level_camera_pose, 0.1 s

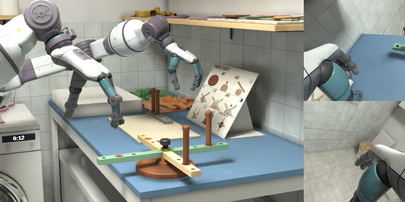R -143 256 1166, 1 100 0, 87 0 -50, 119, tips 21 -14 152, 30 130 154, 6 130 155. L 126 309 1932, 2 100 1, -98 2 19, 41, tips 21 -27 153, 34 -89 155, 9 -89 155. Camera 547, 0 19 98, 100 1 0
R464564541501600500587500450119t500500500i500500500m500500500 L531577733502600501402502519041t500500500i500500500m500500500

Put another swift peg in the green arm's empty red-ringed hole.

L528578747501600501402501519042
